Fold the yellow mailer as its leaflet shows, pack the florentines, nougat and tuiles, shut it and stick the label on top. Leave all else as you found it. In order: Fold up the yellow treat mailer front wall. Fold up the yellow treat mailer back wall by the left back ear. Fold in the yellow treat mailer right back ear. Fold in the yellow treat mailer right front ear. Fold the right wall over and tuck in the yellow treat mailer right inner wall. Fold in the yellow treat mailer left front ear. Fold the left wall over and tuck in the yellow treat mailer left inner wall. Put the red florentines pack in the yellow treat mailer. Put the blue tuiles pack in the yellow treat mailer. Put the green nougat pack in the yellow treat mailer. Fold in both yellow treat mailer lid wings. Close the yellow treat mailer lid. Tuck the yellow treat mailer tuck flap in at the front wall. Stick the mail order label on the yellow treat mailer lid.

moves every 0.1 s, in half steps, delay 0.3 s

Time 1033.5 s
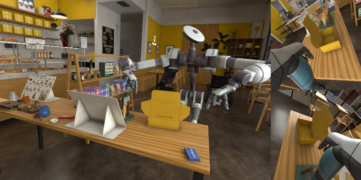C512 R489574594495600507559508420085t521487652i521629653m508555593e489534716 L644582518500600501600500507085t521514652i521371653m508446593e769511567

R408488559496528499500e501474558
R409490560496530499500e504478556
R408492559497530497500e504476550
R408494559499528497500
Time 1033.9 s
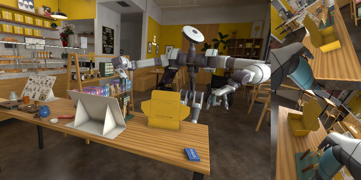C512 R470572605498600505542505410085t521487652i521629653m508555593e488529729 L643582518501600501600499507085t521514652i521371653m508446593e769511567

R406492556496528499500
R406490556496528499500
R413492555496528499500
R445494536498518499500
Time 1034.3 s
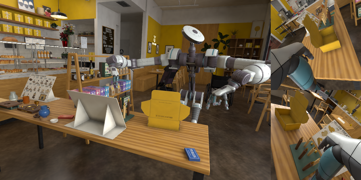C512 R451570617501600503523503403085t521487652i521629653m508555593e489524739 L643582518501600501600499507085t521514652i521371653m508446593e769511567

R478500514
hold
hold
R503500499
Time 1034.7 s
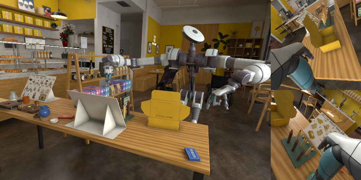C512 R437568626503600500508500400085t521487652i521629653m508555593e490522746 L643582518501600501600499507085t521514652i521371653m508446593e769511567

hold
hold
R501500503 L501498503
R501498504 L502496505
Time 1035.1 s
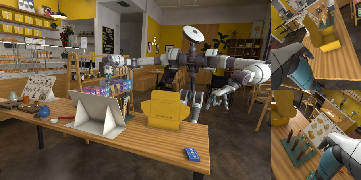C512 R437568626502600500508500400085t521487652i521629653m508555593e490522746 L643583518501600501600499507085t521514652i521371653m508446593e769511567

L502496505
R501498503
hold
hold
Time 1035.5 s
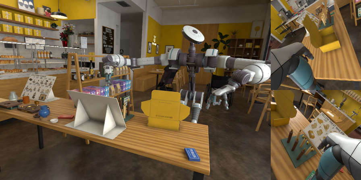C512 R437568627502600500508500400085t521487652i521629653m508555593e490521746 L643582518501600501600499507085t521514652i521371653m508446593e769511567

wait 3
B500499501
B501496503
B502491506
B504486509
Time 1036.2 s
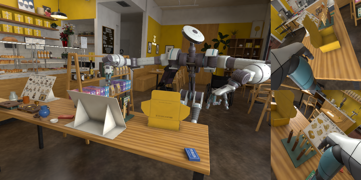C512 R437567627502600500508500400085t521487652i521629653m508555593e490521746 L643582518501600501600499507085t521514652i521371653m508446593e769511567

B505481513
B507476516
B508472519
L500500500 B509469521
